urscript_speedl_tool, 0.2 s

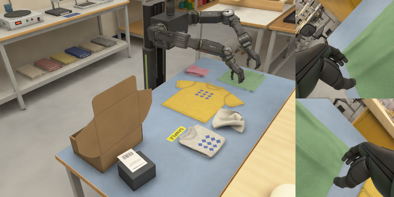R 544 838 1475, 0 100 0, 78 0 -62, 41, tips 13 12 104, 18 66 105, 3 66 105, -11 66 102, -23 68 92. L 701 835 1647, 0 100 0, -73 0 68, 41, tips 13 -12 104, 18 -66 105, 3 -66 105, -11 -67 102, -24 -68 92. Base. Camera 882, -2 55 84, 100 4 0

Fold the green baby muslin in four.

speedl(in_tool([0.004, -0.004, 0.041, 0.00, 0.00, 0.00]), a=5) # right
rq_move(125) # right
set_thumb([0.000, 0.000, 0.000]) # right
set_index([0.000, 0.000, 0.000]) # right
set_middle([0.000, 0.000, 0.000]) # right
set_ring([0.000, 0.000, 0.000]) # right
set_little([0.000, 0.000, 0.000]) # right
speedl(in_tool([0.004, 0.004, 0.044, 0.00, 0.03, -0.06]), a=5) # left
rq_move(124) # left
set_thumb([0.000, 0.000, 0.000]) # left
set_index([0.000, 0.000, 0.000]) # left
set_middle([0.000, 0.000, 0.000]) # left
set_ring([0.000, 0.000, 0.000]) # left
set_little([0.000, 0.000, 0.000]) # left
set_base([0.000, 0.000, 0.00])
